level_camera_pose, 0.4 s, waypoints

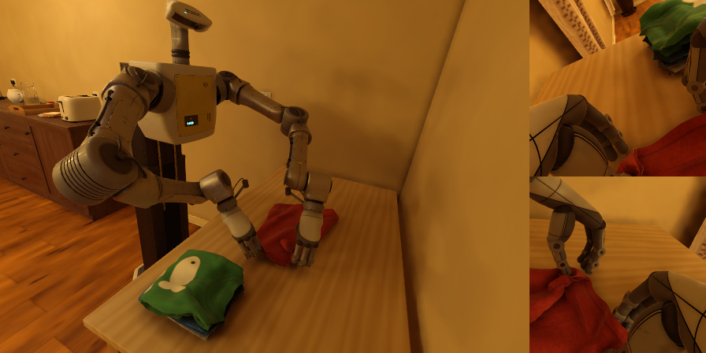R 0 516 635, 29 93 23, 47 7 -88, 21, tips 15 32 134, 25 69 135, 7 69 135, -11 70 131. L 141 515 601, -9 99 11, 11 -10 99, 24, tips 15 -31 134, 25 -70 135, 6 -71 135, -11 -71 131. Base. Camera 1313, 3 39 92, 100 -8 0
R500629409529593523547507412021t500500500i500500500m500500500r500500500 L535629400491599511511490599024t500500500i500500500m500500500r500500500 B500500500

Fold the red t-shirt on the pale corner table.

R500628409529593523547507412032t499494500i500506500m500505500r500505500 L535628400491599511511490599032t500504499i500495500m500496500r500496500
